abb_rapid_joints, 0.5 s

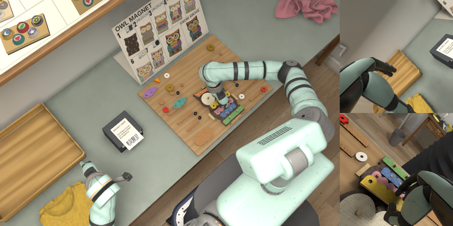R joints 44 49 -52 97 127 -129 -78, 378 -243 41, 19 -5 -98, -98 6 -19, 8, tips 15 24 90, 15 53 92, 6 37 56. L joints 24 57 13 133 108 -136 86, 400 334 291, 0 0 -100, -100 0 0, 81, tips 13 10 103, 18 -89 104, 3 -90 105. Torso joints 291. Base. Camera 76 344 1431, 27 -27 -93, -67 -74 2
T_ROB_R: MoveAbsJ [43.8,49.3,-51.8,97.4,127.2,-129.2,-78.3], vmax, fine, tool0;
T_ROB_R: g_MoveTo 8.1;
T_ROB_R: Set_thumb [14.6,24.1,90.5];
T_ROB_R: Set_index [14.7,52.9,91.8];
T_ROB_R: Set_middle [5.7,36.6,56.1];
T_ROB_L: MoveAbsJ [23.6,56.6,12.9,133.0,108.2,-135.5,85.6], vmax, fine, tool0;
T_ROB_L: g_MoveTo 80.6;
T_ROB_L: Set_thumb [12.7,10.3,103.3];
T_ROB_L: Set_index [17.8,-89.0,104.3];
T_ROB_L: Set_middle [3.4,-89.5,105.3];
Set_torso [291.0];
Set_base [0.0,0.0,0.0];

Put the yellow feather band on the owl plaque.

T_ROB_R: MoveAbsJ [48.0,47.2,-57.5,92.5,130.9,-131.9,-74.2], vmax, fine, tool0;
T_ROB_R: g_MoveTo 4.5;
T_ROB_R: Set_thumb [15.2,26.1,89.5];
T_ROB_R: Set_index [14.7,50.9,90.5];
T_ROB_R: Set_middle [5.7,36.6,57.1];
T_ROB_L: MoveAbsJ [23.5,56.6,12.9,133.1,108.2,-135.5,85.6], vmax, fine, tool0;
Set_base [0.0,0.1,0.0];
